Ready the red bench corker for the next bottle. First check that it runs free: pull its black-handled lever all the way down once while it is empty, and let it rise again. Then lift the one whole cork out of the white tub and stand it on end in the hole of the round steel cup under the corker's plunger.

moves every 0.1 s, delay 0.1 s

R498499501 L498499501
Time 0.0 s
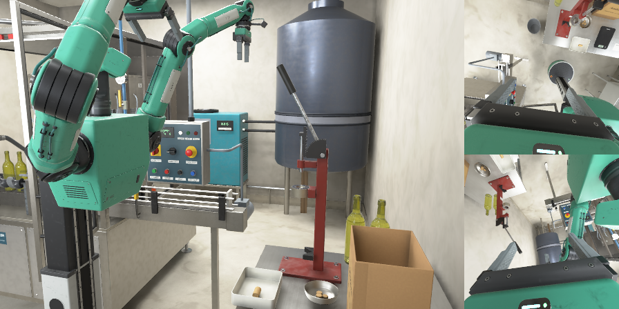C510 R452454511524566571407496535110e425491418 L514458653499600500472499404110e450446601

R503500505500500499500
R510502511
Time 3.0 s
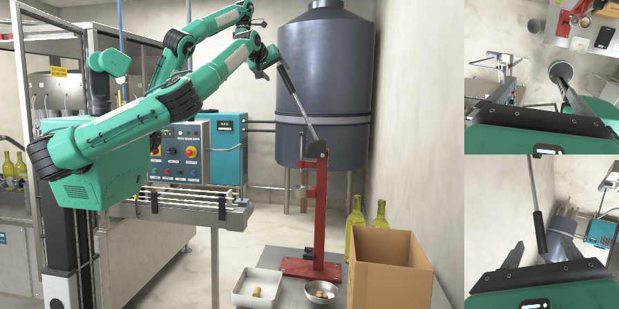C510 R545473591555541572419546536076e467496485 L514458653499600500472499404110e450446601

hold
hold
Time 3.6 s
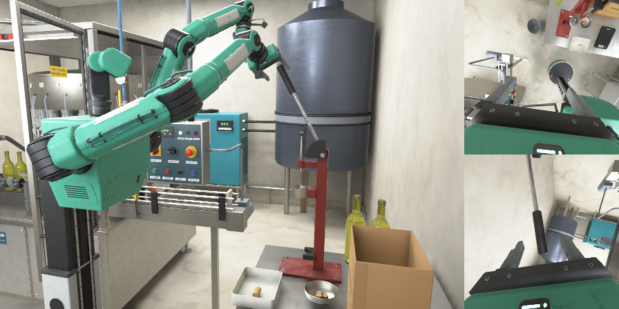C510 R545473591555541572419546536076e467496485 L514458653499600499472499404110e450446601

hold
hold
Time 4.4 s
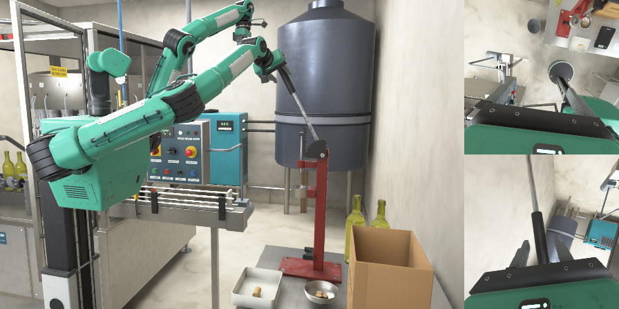C510 R552478600555541572419547536043e468498494 L514458653499600500472499404110e450446601

R513509517500500499482
R505503506
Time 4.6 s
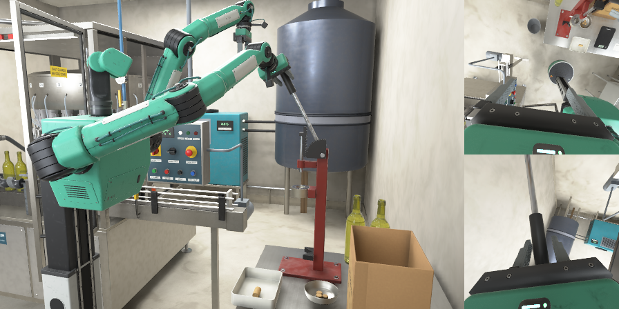C510 R556481606556541572419547536033e468499503 L514458654499600499472499404110e450446601

hold
hold
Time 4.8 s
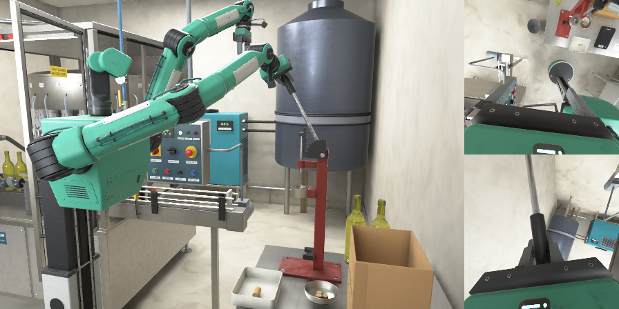C510 R557481606556541572419547536028e468500506 L514458653499600500472499404110e450446601

R498501500500501499496
R494503501499500498500
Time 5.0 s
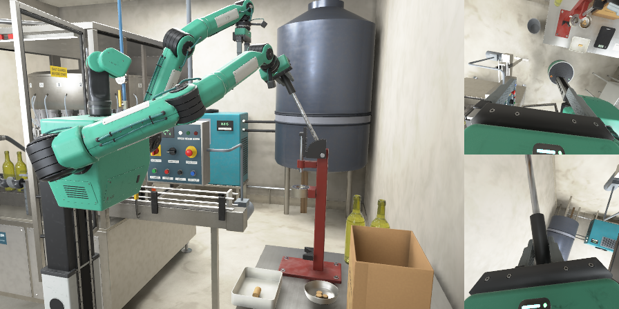C510 R557481606556540572419547536028e468500506 L514458653499600500472499404110e450446601

R488506503497498496500
R479512506494495493500
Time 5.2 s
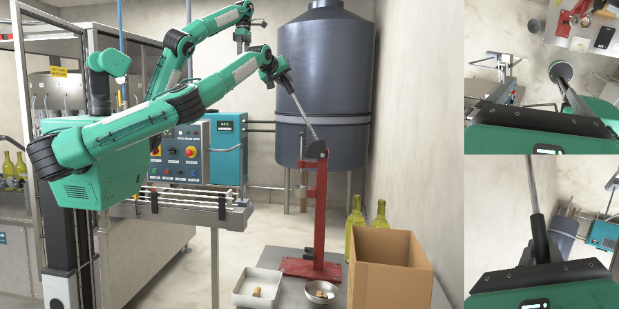C510 R556482607557540572420549536028e468500505 L514458653499600499472499404110e450446601

R471519508491493490500
R464526509489492487500
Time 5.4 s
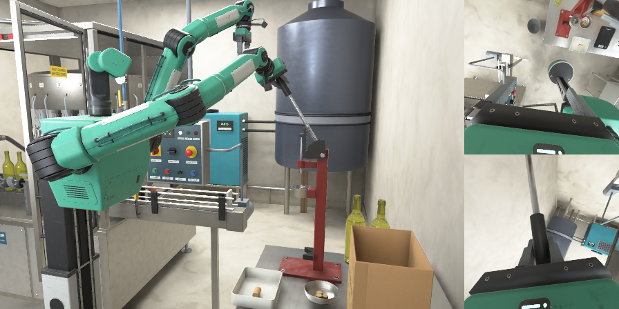C510 R552485608556540572422555530028e469501502 L514458653499600499472499404110e450446601

R461532510487491485500
R460537511486490484500
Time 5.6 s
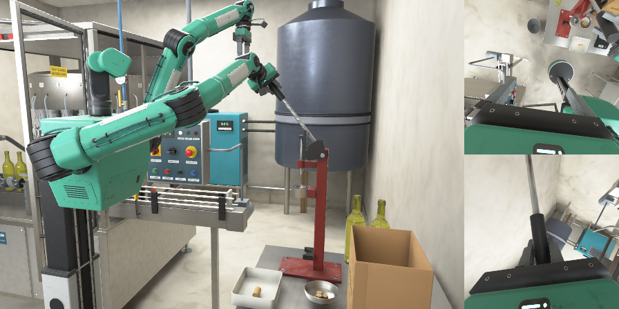C510 R544490610556540572427565521028e470501496 L514458653499600499472499404110e450446601

R462540510486490483500
R464544509487489483500
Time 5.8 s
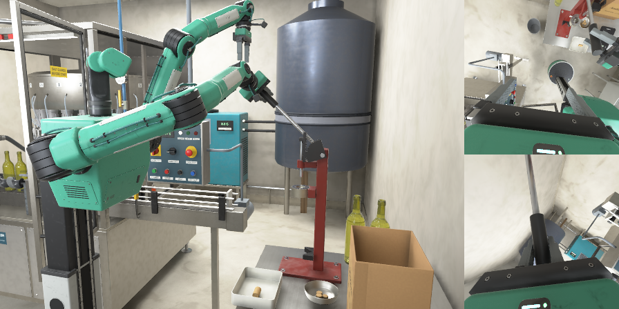C510 R536498613556540572434574510028e470502492 L514458653499600499472499404110e450446601

R466547508487489483500
R471547506487490484500
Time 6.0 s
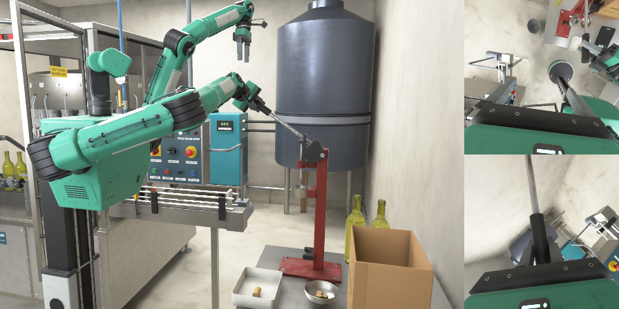C510 R530508615555540573444583498028e470503488 L514458654499600499472499404110e450446601

R474550505487491484500
R478550504488491485500
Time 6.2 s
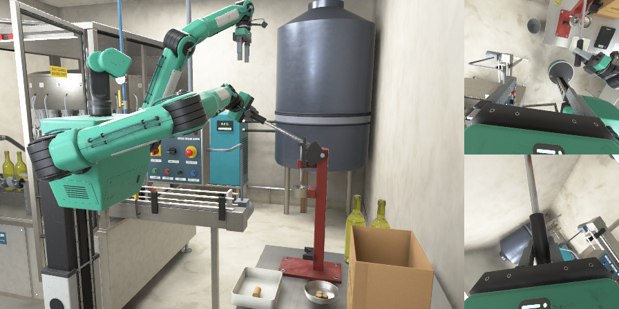C510 R524518616555540573455588487028e471505486 L514458654499600499472499404110e450446601

R481552503488491485500
R485553502488491486500e505517501
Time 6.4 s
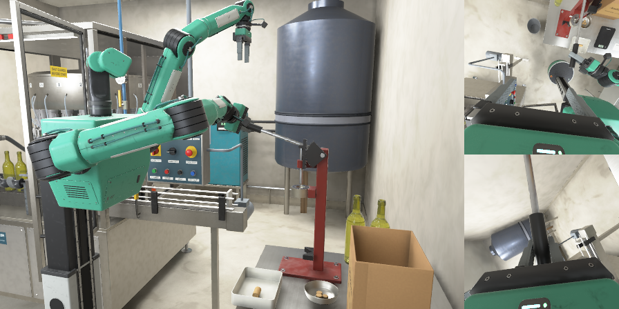C510 R520529617555540573466591476028e472509486 L514458654499600499472499404110e450446601

R489554501488492486500e505518503
R493554500489492486500e505522503
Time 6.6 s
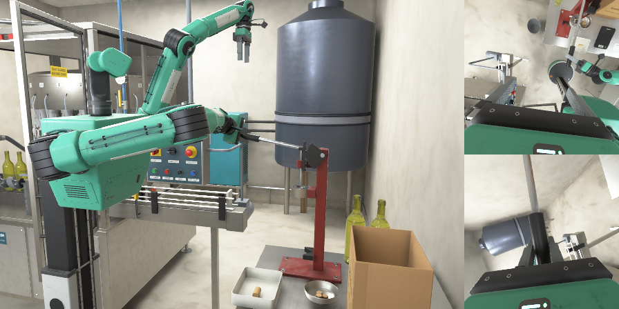C510 R518541618555540574477592467028e473513486 L514458654499600499472499404110e450446601

R496555499489492486500e505526503
R500553498490492486500e504526501
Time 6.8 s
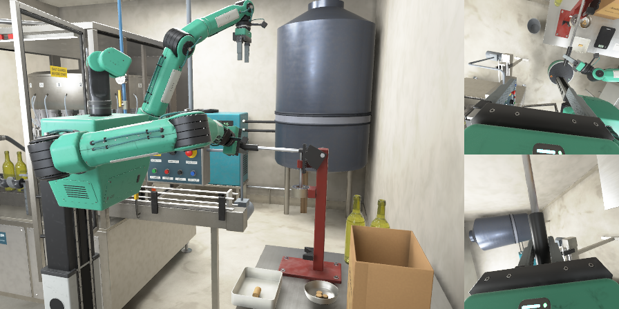C510 R517552618555540573489590459028e474517486 L514458653499600499472499404110e450445601

R503552497490492487500
R506548496491493488500
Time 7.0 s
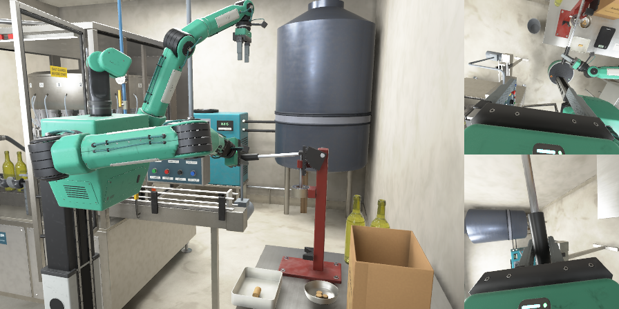C510 R518564618555540574500588452028e475523487 L514458653499600499472499404110e450446601

R507543495492493490500e502530499
R508537495493494491500e501537497 Le503500501
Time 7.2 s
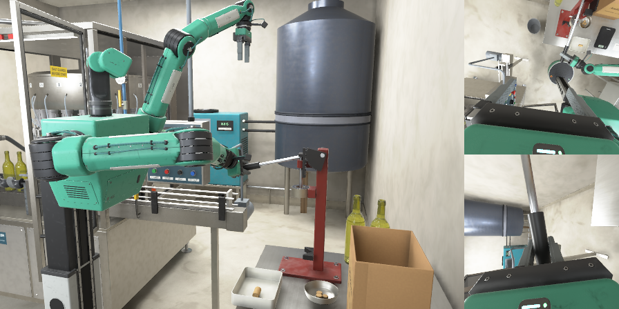C510 R520574618555540574510584447028e475529488 L514458653499600499472499404110e450446601

R508531495494495492500e500538497
R507524495496496493500e499533498
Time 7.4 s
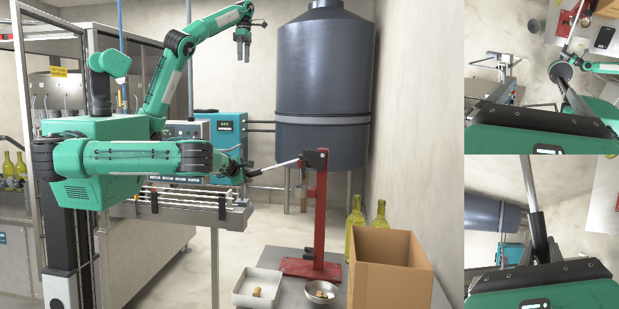C510 R522581617554540574517581443028e476536487 L514458654499600499473499404110e450446602

R506519495497497495500e498527497
R504513496497498496500e498520499
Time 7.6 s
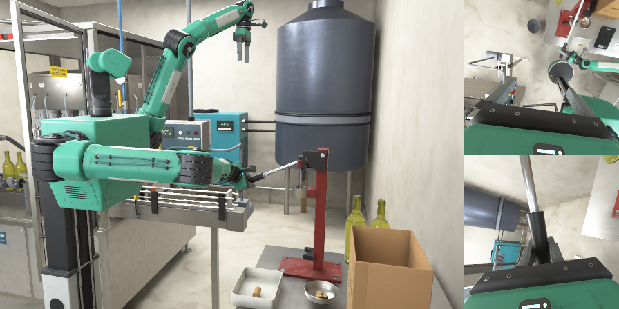C510 R524586616554540574522578442028e476543487 L514458654499600499473499404110e450446602

R503511496498498497500e498515498
R501507497e498513498
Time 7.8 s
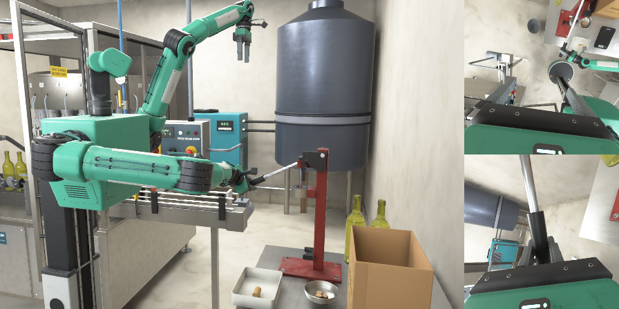C510 R526589616554540574525576440028e475548486 L514458654499600499473499404110e450446601

R501505497499499499505e499509500
Re499505499
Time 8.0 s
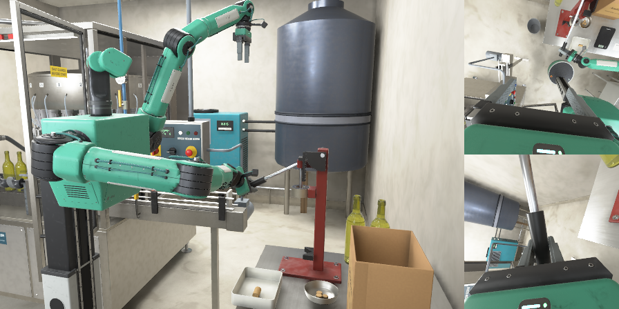C510 R526590616554540574526576440028e475550486 L514458654499600499472499404110e450445601

hold
hold
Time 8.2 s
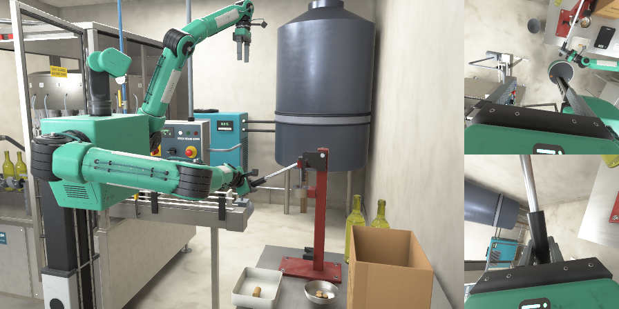C510 R526590616553540574527576440028e475551486 L513458654499600499472499404110e450445601

hold
hold
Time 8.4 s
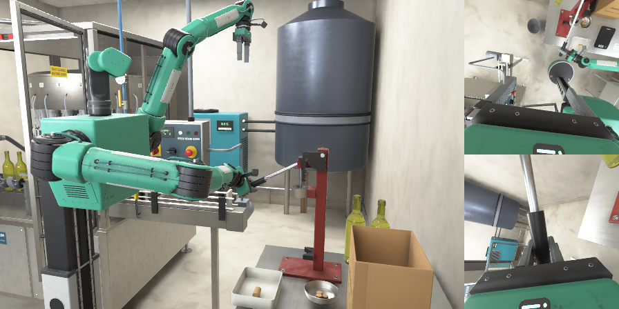C510 R526590616553540574527576440028e475552486 L514458654499600499472499404110e450445601

hold
R496494498501502502500
R492485499502503504500
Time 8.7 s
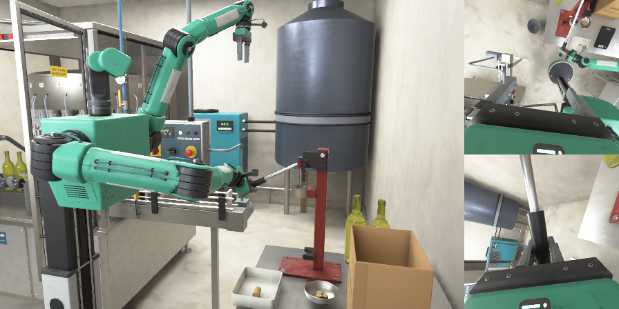C510 R526590616553540574527576440028e475552486 L514458654499600499472499404110e450445601

R487473501504504506500
R485465502506505508500
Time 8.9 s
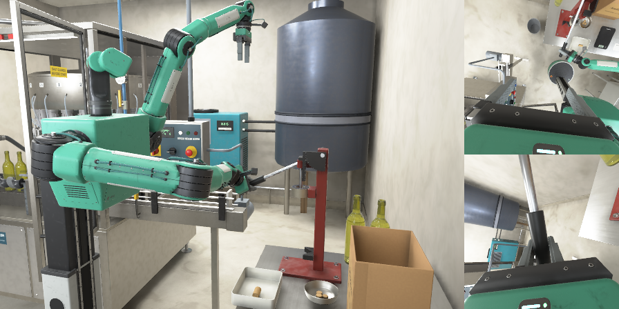C510 R525588616554541574523577441028e475551485 L514458654499600499472499404110e450446601

R485456502508506510500
R486449502509507511500
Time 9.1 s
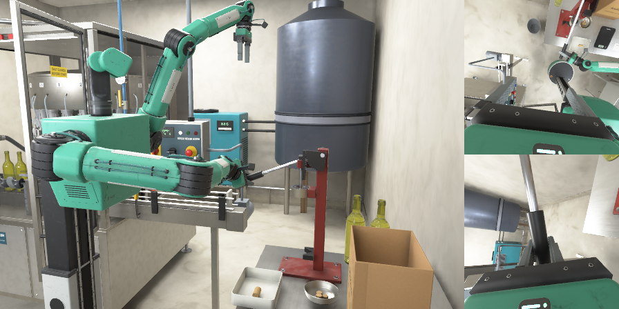C510 R522581617554541574517581443028e475549485 L514458654499600499472499404110e450445601

R489445502510508512500e502479502
R492443501510508512500
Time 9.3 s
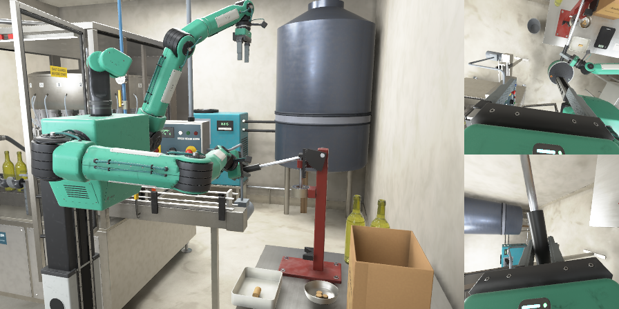C510 R519571618554541574507585448028e475546485 L514458654499600499472499404110e450445601

R497442500510508513500
R500442499510508513500
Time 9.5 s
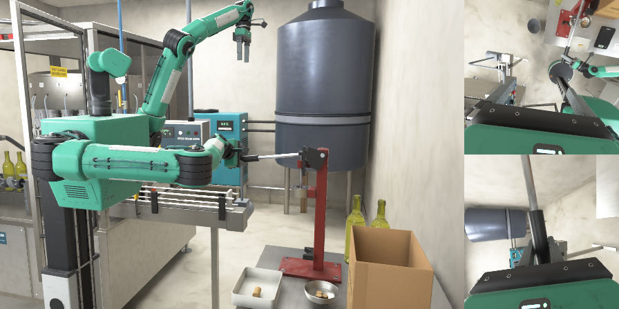C510 R517560618554541574496589454028e476541485 L514458654499600499472499404110e450446601

R505442498511509513500
R509443497512509514500
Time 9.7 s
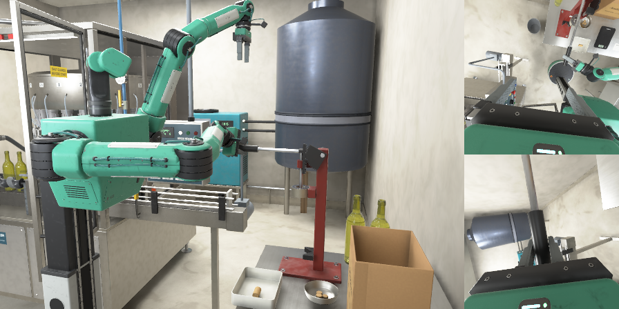C510 R516548618554541573484591461028e476536486 L514458653499600499472499404110e450446601

R513444496512509514500
R517444495512509515500
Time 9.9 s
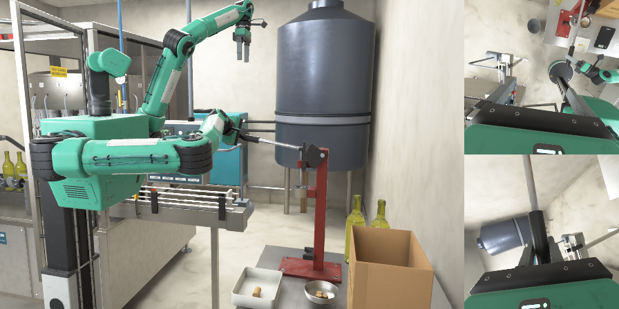C510 R518536618555541573473591470028e476533487 L513458653499600499472499404110e450446601

R521446494512510515500
R525447493513510516500
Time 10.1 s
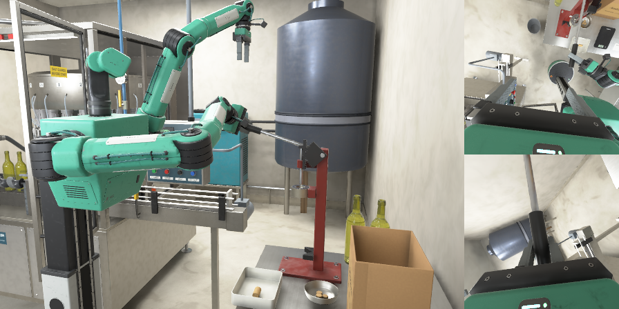C510 R521525617555541573461590479028e476529489 L513458653499600500472499404110e450446601

R528450491513510516500
R531452490513510516500
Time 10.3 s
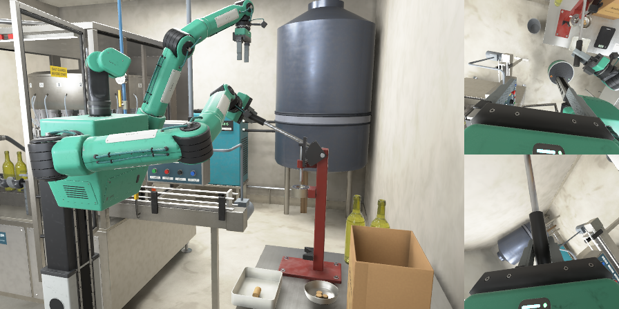C510 R525514616555541573450586490028e475525491 L513458653499600499472499404110e451446601

R534455489514511516500
R535458489514511516500
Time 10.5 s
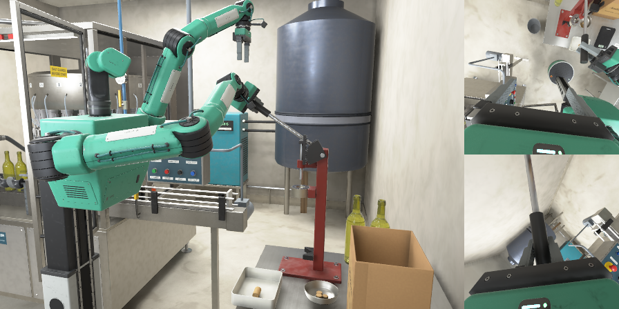C510 R531504614555541573440580500028e475521494 L513458653499600499472499404110e451446602

R534464489513510514500
R532470489511508513500
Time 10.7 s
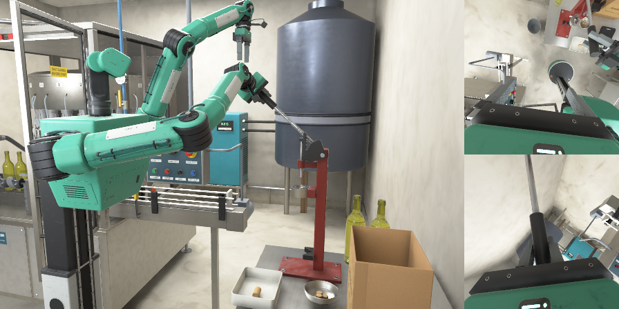C510 R538496612555541572431571512028e474517498 L514458654499600499472499404110e451446602

R529475490510507511500
R524481491508507509500e494484514
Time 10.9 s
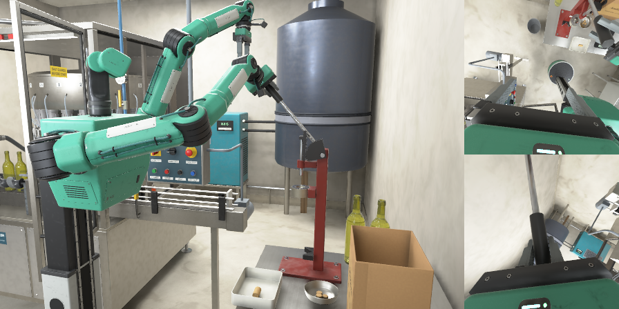C510 R545489610555541573425563521028e473514502 L514458653499600500472499404110e451446601

R519485492507506507500e494483510
R515488493505504505500e495487510
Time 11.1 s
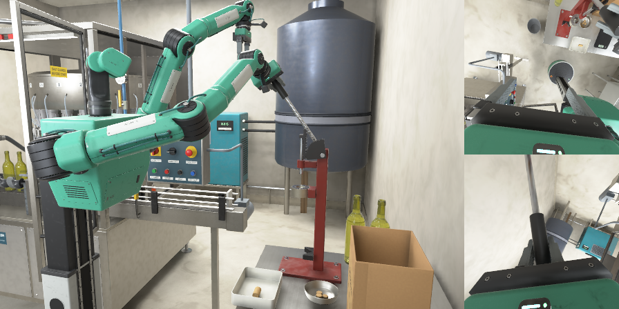C510 R551485609556541572422556528028e472511505 L514458654499600499472499404110e450446601

R511491494504503504500
R508493495504503503529
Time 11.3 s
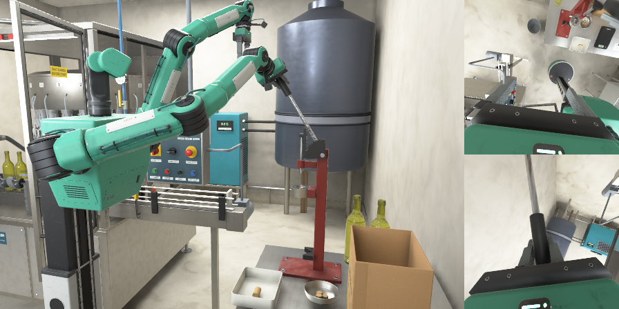C510 R554483608556541572421552532028e471507507 L514458654499600499473499404110e450446601

hold
hold
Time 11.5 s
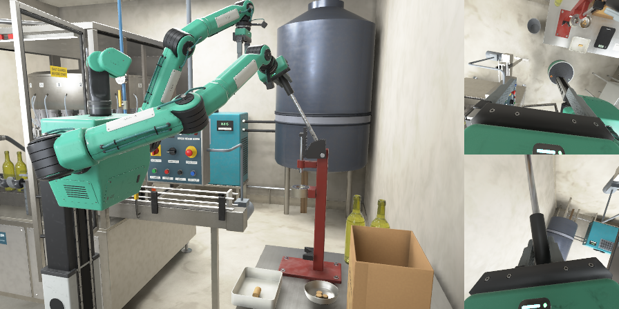C510 R556482607556541572420549535029e470506508 L514458654499600499472499404110e450445601

R498497498
hold
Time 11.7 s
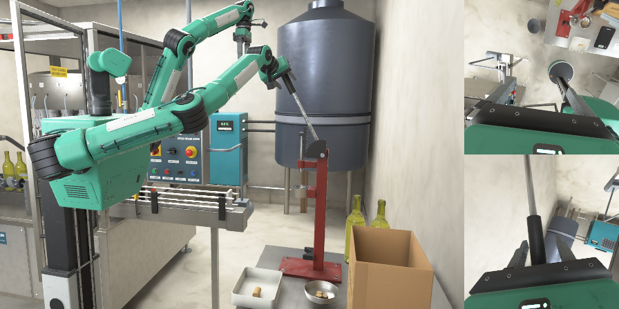C510 R557482607556541572420548536057e470507508 L514458654499600499472499404110e450446601

hold
hold
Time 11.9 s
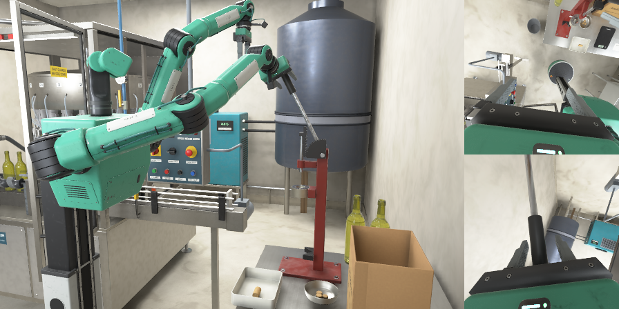C510 R557482607556540572420548536057e470506508 L514458653499600499472499404110e450445601

hold
hold
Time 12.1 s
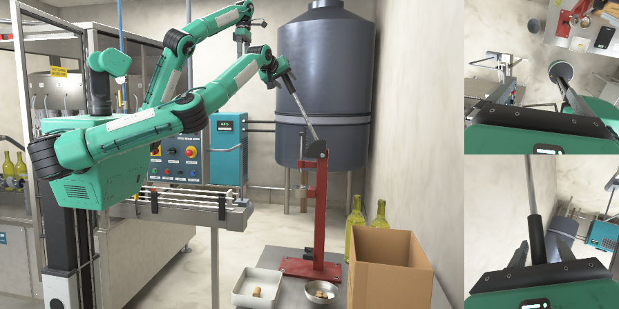C510 R557482607557540572420548536057e470506508 L514458653499600499472499404110e450445601

R492497491
R484495482
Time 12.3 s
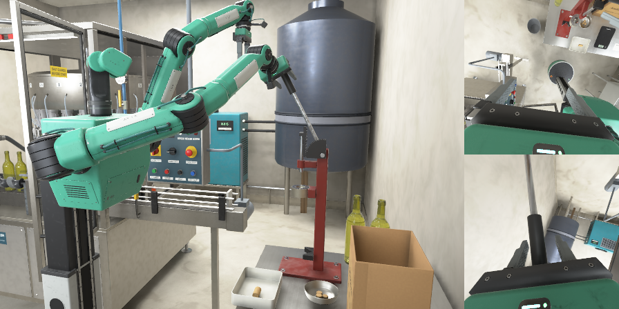C510 R557482607556540572420548536057e470506508 L514458654499600499472499404110e450445601

R476494470
R470495462
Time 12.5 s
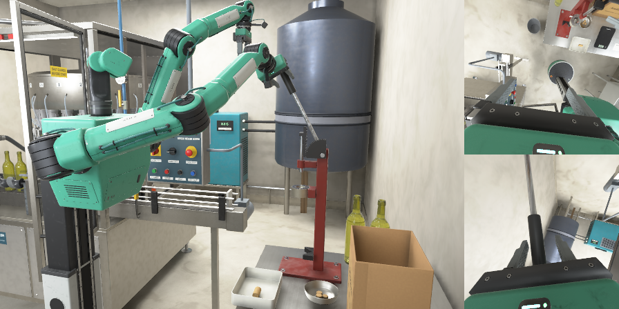C510 R553481603557540572420548536057e471507503 L514458654499600499472499404110e450445601

R468501458500499501500
R468511458500499503500
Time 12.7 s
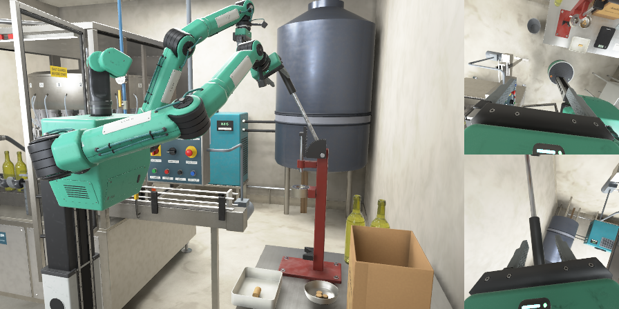C510 R547480594557540572420549536057e472508492 L514458653499600499472499404110e450445601

R475526463499499505500
R481538469499498505500
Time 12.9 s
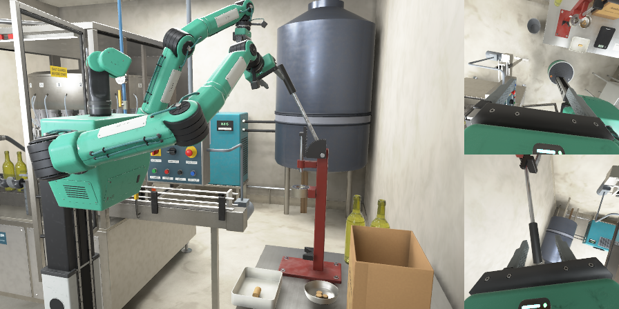C510 R541483585556541572419547536057e472511481 L514458653499600500472499404110e450445601

R486547474499498506500
R490550477499498506500
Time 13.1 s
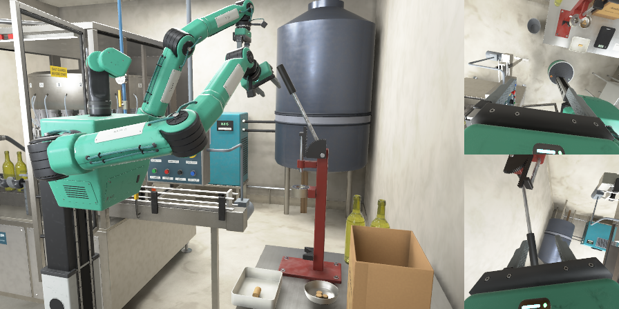C510 R537492579553543573417544535057e472517472 L514458653499600499472499404110e450445601

R490551478499498506500
R490550478499499507500
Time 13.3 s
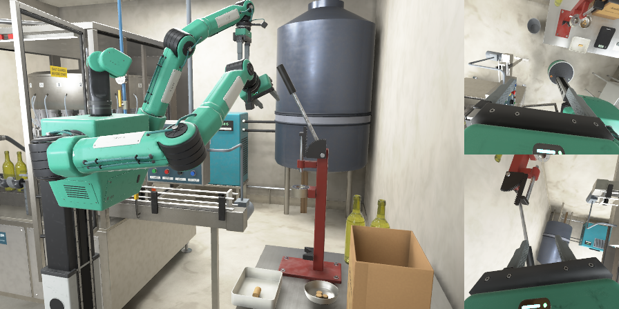C510 R536503575551546573415541533057e471524466 L514458654499600499472499404110e450445602

R489551477498499507500
R490551478498498507500
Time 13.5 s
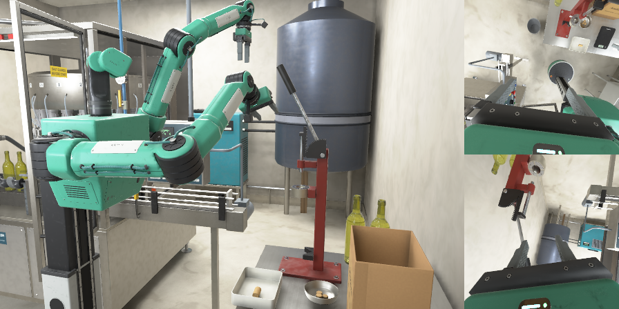C510 R534514570548549573413537533057e470531460 L514458653499600499472499404110e450445601

R490549478498498507500
R491550478498499507500
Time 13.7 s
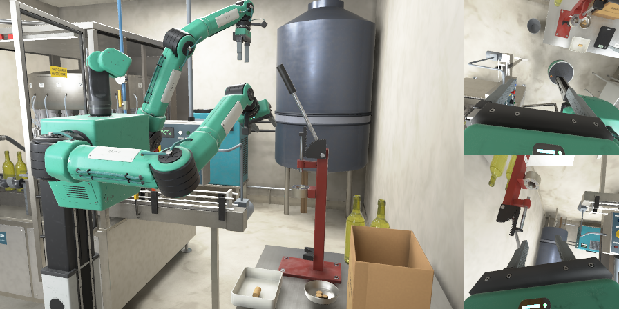C510 R533525565545552573411533531057e468538455 L514458653499600499472499404110e450445601

R490550478498499507500 L498499499
R490550478497499507500
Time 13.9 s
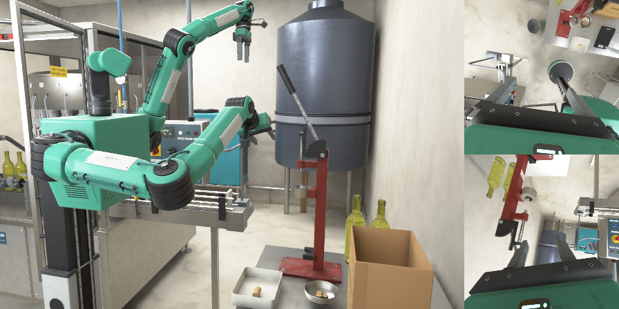C510 R531536561541556572409529530057e466544450 L514458653499600499472499404110e450445601

R490549478497499507500
R490551478497499507500
